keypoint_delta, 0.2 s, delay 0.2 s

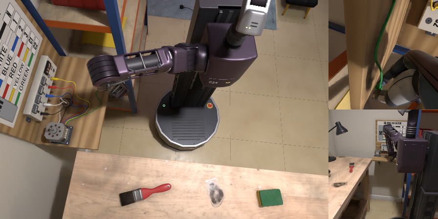R -231 979 542, 6 49 87, -100 2 6, 1, tips 12 30 105, 13 49 106, 5 38 52, -8 36 47, -19 35 43. Base. Camera 998, 5 94 33, 100 -6 0

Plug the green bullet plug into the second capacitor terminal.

R517471486443485509453487500t501506498i501495498m500499503r500499502l501499502
